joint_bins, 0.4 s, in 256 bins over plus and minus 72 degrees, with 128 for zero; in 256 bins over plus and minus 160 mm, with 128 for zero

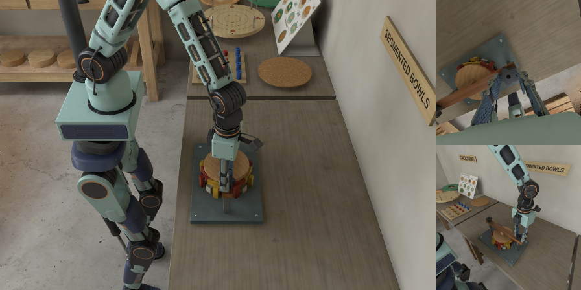R joints 23 28 -15 115 11 39 -32, 384 -253 168, 0 0 -100, -22 -98 0, 42. Torso joints 440. Base. Camera 367 -1033 1042, -1 72 -69, 100 0 0

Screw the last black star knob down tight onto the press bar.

112 131 108 128 144 131 200 58 128 128 128 128
